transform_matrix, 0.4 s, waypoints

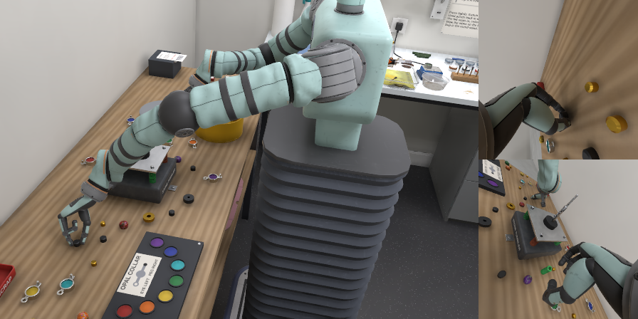R 420 -57 133, 0 0 -100, 83 55 0, 19, tips 14 17 91, 14 61 92, 6 36 63. L 568 368 14, -22 49 -85, -91 -41 0, 6, tips 13 -25 104, 13 -49 106, 6 -38 53. Base. Camera 99 1081 822, 10 -82 -57, -98 -17 7
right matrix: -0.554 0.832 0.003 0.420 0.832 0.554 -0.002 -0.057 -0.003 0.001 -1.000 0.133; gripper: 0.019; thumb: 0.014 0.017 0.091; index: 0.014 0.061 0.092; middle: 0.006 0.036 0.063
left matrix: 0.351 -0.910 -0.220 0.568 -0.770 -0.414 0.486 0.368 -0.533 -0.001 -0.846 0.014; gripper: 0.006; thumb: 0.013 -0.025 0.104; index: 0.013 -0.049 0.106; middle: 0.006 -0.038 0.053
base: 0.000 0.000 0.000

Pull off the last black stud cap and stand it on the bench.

right gripper: 0.020; index: 0.014 0.062 0.092
left matrix: 0.352 -0.910 -0.218 0.568 -0.770 -0.414 0.485 0.368 -0.532 -0.002 -0.847 0.013; gripper: 0.012; thumb: 0.013 -0.020 0.104; index: 0.013 -0.055 0.106; middle: 0.006 -0.037 0.053
